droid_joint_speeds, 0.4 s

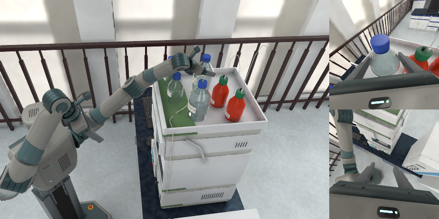R joints 139 1 -58 50 -58 114 -165, 429 92 1812, 8 42 -90, 90 -41 -11, 70. L joints 147 39 -113 36 -132 101 45, 553 764 1819, 14 82 -55, 99 -17 -1, 105. Torso joints 928. Camera 1038 -315 2625, -40 59 -70, 80 60 5

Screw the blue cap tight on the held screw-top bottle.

[0.00, 0.00, 0.00, 0.00, 0.00, 0.00, -0.01, 0.45, 0.00, 0.08, 0.00, 0.17, 0.00, 0.06, 0.08, 0.26, 0.000]
